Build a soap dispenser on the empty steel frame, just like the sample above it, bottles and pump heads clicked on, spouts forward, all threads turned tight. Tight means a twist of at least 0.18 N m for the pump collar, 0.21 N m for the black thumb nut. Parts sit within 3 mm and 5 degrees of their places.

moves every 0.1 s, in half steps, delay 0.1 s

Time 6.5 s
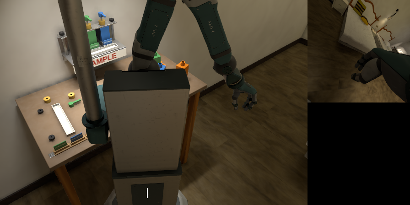C543 R591666422501600490599500511021t515528625i521565625m504564625e513539421

R496510472497506499500
R496506483
hold
hold
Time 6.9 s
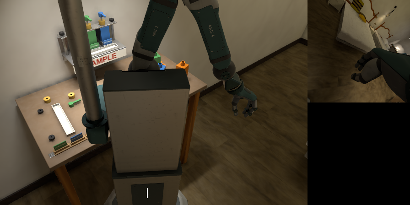C543 R590668417501599489600500507021t515528625i521565625m504564625e515540420

hold
B500500501
B499500505
B498500510
B497500516
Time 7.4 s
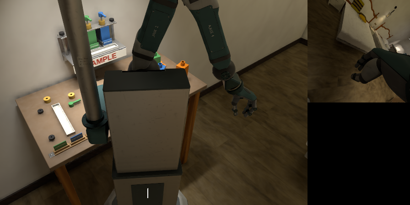C543 R590668417501599489600500508021t515528625i521565625m504564625e515540420

B497500521
B496500526
R501500502 B495500531
B494500536
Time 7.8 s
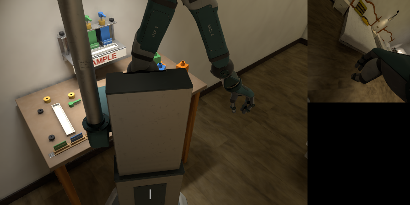C543 R590668422502599489599500515021t515528625i521565625m504564625e514540419

B493500541
B492500545
B491500550
B491500554
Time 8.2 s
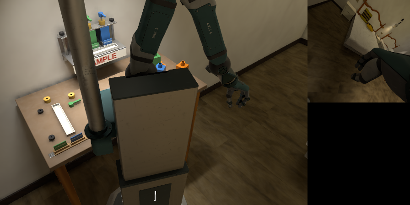C543 R587668431503599490596500527021t515528625i521565625m504564625e513540419

R498500501 B490499558
B490499562
B489499566
R500500500500500500500 B488499568
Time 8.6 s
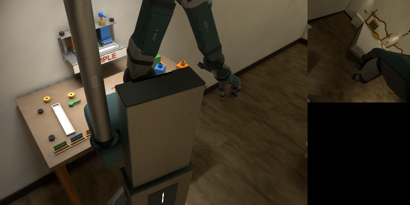C543 R582668443505599490590500544021t515528625i521565625m504564625e511540418

B487499572
B487499575
B487499577
R499500503 B487499579
